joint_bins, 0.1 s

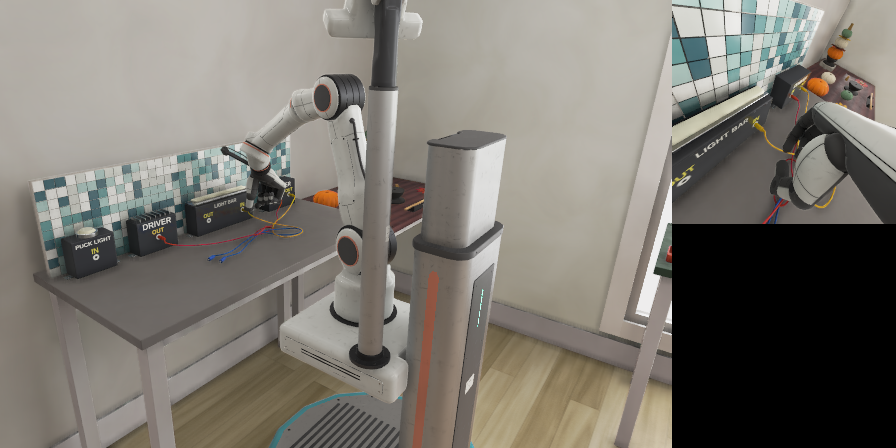R joints 13 12 109 -51 42 84, 649 -199 75, 23 12 -96, 28 -96 -6, 6, tips 25 47 153, 25 87 156, 9 61 103, -14 57 92, -30 56 83. Torso joints 327. Base. Camera -514 909 615, 55 -76 -35, -80 -60 2

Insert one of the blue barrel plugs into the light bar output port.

129 126 129 142 125 105 0 128 125 129 128 130 129 128 128 130 128 128 130 128 128 130 128 128 128 128
